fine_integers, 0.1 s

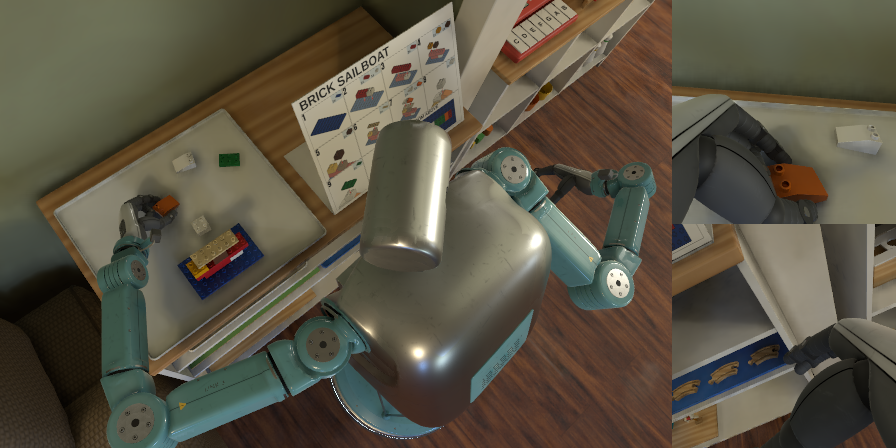R 78 -421 738, 26 79 -55, 76 -52 -40, 96, tips 15 -12 123, 21 106 124, 4 106 125. L 629 268 799, 9 -76 -64, -99 -12 0, 22, tips 15 -21 124, 15 -72 125, 7 -44 74. Base. Camera 99 328 1823, 22 -29 -93, -69 -72 6
7754,-42122,73839,-21026,-8403,-7808,9600,1502,-1204,12307,2122,10565,12425,404,10633,12532,62903,26845,79863,18166,-16100,8505,2203,1540,-2084,12418,1487,-7202,12541,664,-4371,7441,0,0,0

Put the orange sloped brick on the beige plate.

7755,-42124,73836,-21026,-8403,-7808,9600,1500,-1198,12309,2123,10560,12426,402,10630,12534,62911,26852,79873,18167,-16099,8507,1651,1539,-2430,12418,1487,-6707,12542,661,-4377,7439,2,0,-1
